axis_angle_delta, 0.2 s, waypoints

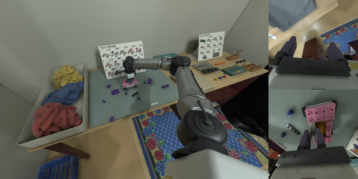R 430 -589 86, -1 0 -100, 63 -78 0, 21. L 366 446 307, 0 0 -100, 0 -100 0, 94. Head -69 47. Camera 189 -74 593, 25 -63 -73, -93 -36 0

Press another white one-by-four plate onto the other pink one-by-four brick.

right position: -1.7 0.6 0.7; rotation: 0.01 0.06 1.00 0.5; gripper: 2.8
left position: 0.0 0.0 0.0
